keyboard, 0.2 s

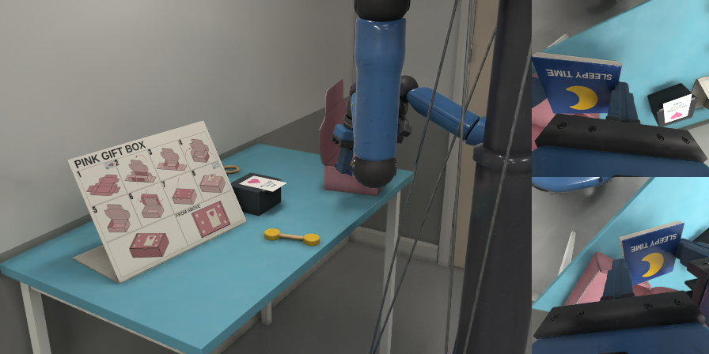R 303 576 1640, -32 95 1, -85 -29 -44, 0. L 204 578 1592, -23 97 6, -88 -19 -43, 0. Base. Camera 697, -1 35 94, 100 2 0

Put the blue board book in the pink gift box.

B 1 1 0.0
